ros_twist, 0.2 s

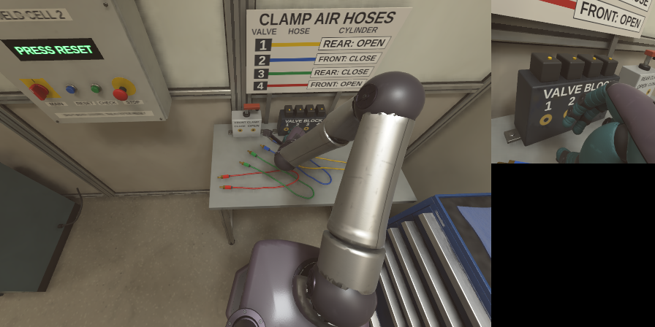R 606 138 80, 53 22 -82, 78 -51 37, 24, tips 15 27 124, 24 66 126, 6 66 125, -10 40 66, -21 39 60. Base. Camera 10 172 762, 52 13 -84, 25 -97 0

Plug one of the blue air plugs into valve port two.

twist: {linear: {x: -0.046, y: 0.050, z: -0.045}, angular: {x: -0.11, y: 0.23, z: 0.05}}
gripper: {position: 0.023}
thumb: {thumb_x: 0.000, thumb_y: 0.000, thumb_z: 0.000}
index: {index_x: 0.000, index_y: 0.000, index_z: 0.000}
middle: {middle_x: 0.000, middle_y: 0.000, middle_z: 0.000}
ring: {ring_x: 0.000, ring_y: 0.000, ring_z: 0.000}
little: {little_x: 0.000, little_y: 0.000, little_z: 0.000}
cmd_vel: {linear: {x: 0.000, y: 0.000}, angular: {z: 0.00}}
